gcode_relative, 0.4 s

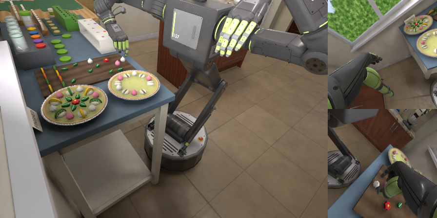R 299 -230 919, 0 2 -100, 0 100 2, 20, tips 15 22 124, 15 71 125, 7 43 74, -10 40 66, -21 39 59. L 296 307 1146, 0 0 -100, -100 0 0, 96, tips 15 12 123, 21 -106 124, 4 -106 125, -13 -107 122, -28 -104 102. Base. Camera 809 503 1339, -57 -47 -68, -69 72 8

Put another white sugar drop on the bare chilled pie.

T1 G91 G1 X0.2 Y-0.7 Z-9.2 A0.2 B0.0 C0.1 S19.9
T2 G91 G1 X-0.2 Y0.4 Z0.0
